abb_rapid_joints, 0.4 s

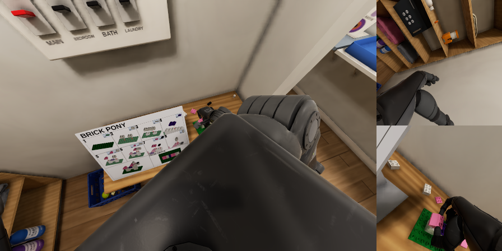R joints -40 23 13 132 6 -60 33, 239 -356 806, 1 -1 -100, 93 -37 1, 16, tips 16 25 107, 19 67 108, 7 45 63, -10 43 56, -22 42 51. L joints 11 37 -9 123 -16 -62 163, 533 356 1128, 97 -21 14, -25 -88 40, 96, tips 15 12 123, 21 -106 124, 4 -106 125, -13 -107 122, -28 -104 102. Torso joints 363. Base. Head -44 62. Camera 37 -45 1436, 34 -33 -88, -69 -72 0
T_ROB_R: MoveAbsJ [-39.9,23.1,12.6,131.8,6.0,-60.0,32.7], vmax, fine, tool0;
T_ROB_R: g_MoveTo 16.0;
T_ROB_R: Set_thumb [16.4,25.1,106.8];
T_ROB_R: Set_index [19.3,66.7,108.3];
T_ROB_R: Set_middle [6.5,45.3,62.7];
T_ROB_R: Set_ring [-10.5,42.7,55.9];
T_ROB_R: Set_little [-22.0,41.6,50.8];
T_ROB_L: MoveAbsJ [11.1,37.0,-8.5,122.6,-15.7,-61.8,163.3], vmax, fine, tool0;
T_ROB_L: g_MoveTo 96.0;
T_ROB_L: Set_thumb [15.1,12.0,123.1];
T_ROB_L: Set_index [21.1,-105.7,124.2];
T_ROB_L: Set_middle [4.0,-106.2,125.3];
T_ROB_L: Set_ring [-12.5,-106.9,121.5];
T_ROB_L: Set_little [-28.1,-104.4,102.2];
Set_torso [363.5];
Set_base [0.0,0.0,0.0];
Set_head [-44.0,61.9];

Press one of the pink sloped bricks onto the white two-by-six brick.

T_ROB_R: MoveAbsJ [-39.8,21.4,11.8,130.2,3.6,-57.9,33.0], vmax, fine, tool0;
T_ROB_R: g_MoveTo 0.5;
T_ROB_R: Set_thumb [16.9,36.9,101.8];
T_ROB_R: Set_index [20.2,52.3,101.5];
T_ROB_R: Set_middle [6.5,44.9,62.7];
T_ROB_R: Set_ring [-10.7,42.9,55.8];
T_ROB_R: Set_little [-21.4,41.2,51.0];
Set_base [0.1,0.1,0.0];
Set_head [-43.9,61.9];
